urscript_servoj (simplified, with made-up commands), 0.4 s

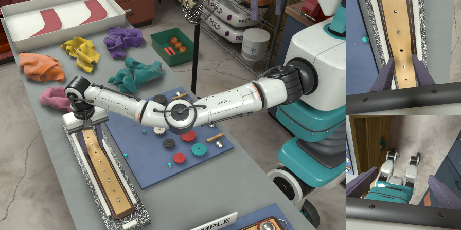R joints 118 22 -96 74 -47 105 -122, 425 -85 280, -29 12 -95, -2 -99 -12, 128. L joints 56 72 -31 41 64 -98 137, 374 732 51, 1 0 -100, 9 100 1, 44. Torso joints 356. Base. Camera -373 910 923, 59 -40 -71, -56 -83 0
right: servoj([2.0635, 0.3865, -1.6780, 1.2982, -0.8283, 1.8379, -2.1369])
right: rq_move(0)
left: servoj([0.9698, 1.2545, -0.5497, 0.7158, 1.1200, -1.7046, 2.3907])
left: rq_move(168)
set_torso([0.356])
set_base([0.000, 0.000, 0.0000])

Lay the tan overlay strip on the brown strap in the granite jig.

right: servoj([2.0629, 0.3865, -1.6780, 1.2973, -0.8282, 1.8381, -2.1375])
left: servoj([1.0065, 1.2340, -0.5652, 0.6837, 1.0864, -1.7164, 2.3772])
left: rq_move(144)
set_base([0.000, 0.000, -0.0002])
